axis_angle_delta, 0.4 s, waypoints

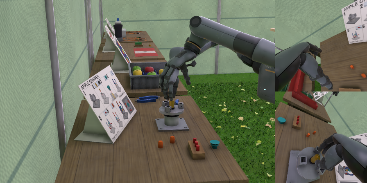R 473 -333 1004, 2 3 -100, 80 59 3, 29, tips 16 24 123, 26 69 125, 6 70 125, -13 40 67. L 609 -54 1156, 0 0 -100, -100 0 0, 96, tips 17 13 122, 29 -106 123, 6 -107 125, -18 -107 121. Base. Camera 1219 1041 1510, -36 -88 -29, -92 39 -2

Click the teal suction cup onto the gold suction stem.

right position: -0.1 0.1 2.2; rotation: -0.11 0.48 0.87 0.3; thumb: 0.1 -0.1 0.0; index: 0.0 0.2 0.0; middle: 0.0 0.2 0.0; ring: 0.0 0.0 0.0
left position: 0.0 0.0 0.0
base: 0.0 0.0 0.0
